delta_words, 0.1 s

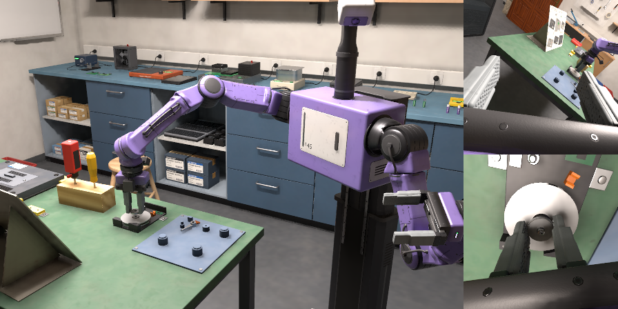R -310 655 1308, -1 100 0, 99 0 -13, 30. L 333 440 837, -99 7 9, 6 -36 93, 94. Base. Camera 698, 0 34 94, 100 0 0

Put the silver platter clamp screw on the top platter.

R right 1 down 3 close 11 L right 0 B500500500
